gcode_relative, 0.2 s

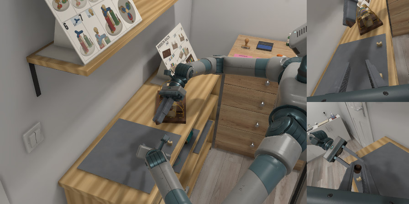R 582 136 1033, 14 84 -53, 80 -41 -44, 21. L 585 224 935, 45 -72 -53, -89 -31 -34, 46. Base. Camera 159 1148 1894, 33 -75 -57, -91 -40 0

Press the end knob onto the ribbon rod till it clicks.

T1 G91 G1 X7.5 Y-45.7 Z1.8 A1.2 B5.0 C-4.8 S0.0
T2 G91 G1 X1.5 Y-46.9 Z-0.4
